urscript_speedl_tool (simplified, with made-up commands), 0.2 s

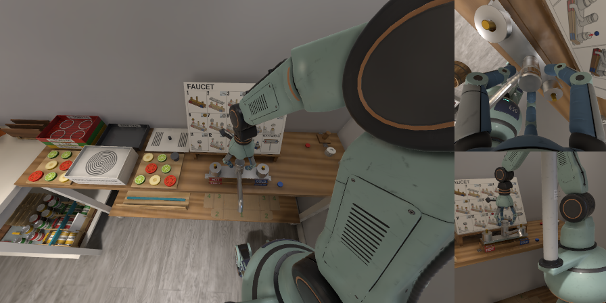R 51 551 324, 0 100 -1, 94 1 33, 54, tips 0 -35 146, 32 17 146, -28 19 147. Base. Camera 689, 0 82 57, 100 0 0

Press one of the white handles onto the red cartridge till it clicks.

speedl(in_tool([0.000, 0.000, 0.000, 0.00, 0.00, 0.00]), a=5)
rq_move(157)
set_thumb([0.000, 0.000, 0.000])
set_index([0.000, 0.000, 0.000])
set_middle([-0.005, -0.004, -0.002])
set_base([0.000, 0.000, 0.00])
